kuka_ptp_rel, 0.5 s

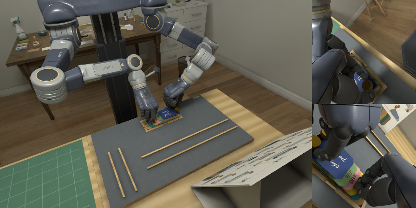R joints 14 77 -103 110 37 -89 91, 410 3 45, 0 -10 -99, 99 14 -1, 0, tips 15 41 124, 23 48 125, 6 49 125, -10 43 58, -21 41 52. L joints 50 61 -80 95 96 -87 -66, 400 121 64, 0 0 -100, 30 95 0, 13, tips 17 -26 124, 16 -64 125, 7 -45 63, -11 -43 56, -22 -42 51. Torso joints 530. Base. Camera 955 -198 571, -73 31 -61, 44 90 -6

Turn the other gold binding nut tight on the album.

R: PTP_REL {A1 -0.02, A2 0.01, A3 0.01, A4 0.06, A5 -0.01, A6 -0.07, A7 0.05}
L: PTP_REL {A1 7.31, A2 -3.84, A3 -1.70, A4 9.22, A5 -10.68, A6 8.18, A7 21.15}
L: GRIP(17.2)
L: SET_thumb({thumb_x -0.9, thumb_y 0.3, thumb_z 0.0})
L: SET_index({index_x -0.2, index_y -2.5, index_z 0.0})
L: SET_middle({middle_x 0.0, middle_y 0.2, middle_z 5.0})
L: SET_ring({ring_x 0.2, ring_y 1.8, ring_z 6.3})
L: SET_little({little_x 0.5, little_y 1.6, little_z 4.5})
